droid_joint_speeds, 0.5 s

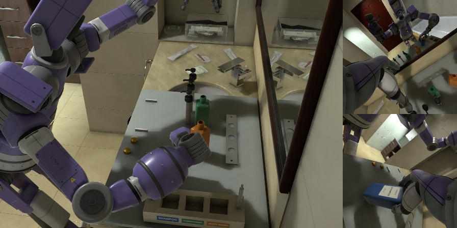R joints 82 32 -53 89 107 -77 -84, 481 -13 137, 11 37 -92, -54 80 26, 49, tips 15 14 124, 24 78 126, 7 78 125, -10 43 56. L joints 124 56 -38 92 73 -115 24, 493 343 486, 0 0 -100, -100 0 0, 96, tips 15 12 123, 21 -106 124, 4 -106 125, -13 -107 122. Torso joints 412. Base. Camera 570 -843 921, -12 79 -60, 99 15 0

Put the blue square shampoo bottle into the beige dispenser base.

[-0.18, 0.08, 0.14, 0.15, 0.00, 0.04, -0.72, 0.65, 0.000, 0.000, 0.000, 0.000, 0.000, 0.000, 0.000, 0.000, 0.000, 0.000, 0.000, 0.000, 0.00, 0.00, 0.00, 0.00, 0.00, 0.00, 0.00, 0.00, 0.000, 0.000, 0.000, 0.000, 0.000, 0.000, 0.000, 0.000, 0.000, 0.000, 0.000, 0.000, 0.000, 0.000, 0.000, 0.000]
